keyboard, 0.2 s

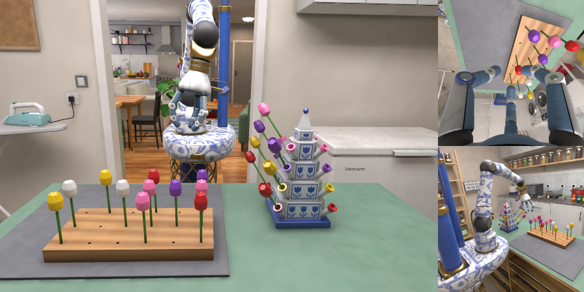R -87 165 777, -20 97 -14, -23 -18 -96, 42, tips 0 -29 147, 25 14 147, -25 15 147. Base. Camera 452, 0 28 96, 100 -1 0

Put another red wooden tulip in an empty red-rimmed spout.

> a26 f28 s27 i1 q2 j3
